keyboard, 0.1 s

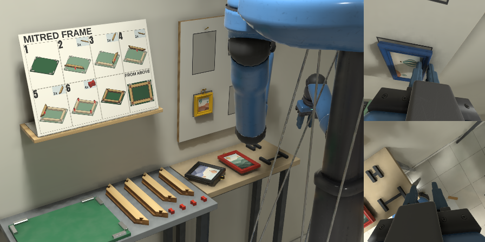R 525 817 1843, -2 94 34, 98 -6 21, 36. L 244 424 1845, -21 0 98, 0 -100 0, 15. Camera 946, 1 40 92, 100 -1 0

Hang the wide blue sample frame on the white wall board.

L> x15
